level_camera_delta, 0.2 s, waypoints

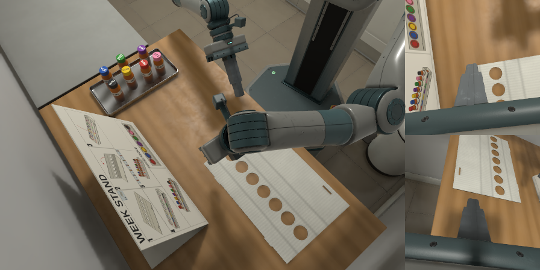R 78 747 522, 28 63 -72, -82 -24 -53, 0. L -6 711 321, -25 92 31, 81 3 59, 0. Base. Camera 835, -5 89 45, 100 5 0

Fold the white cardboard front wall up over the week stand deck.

R515514460495522488501 L483530490488502488500 B500500500
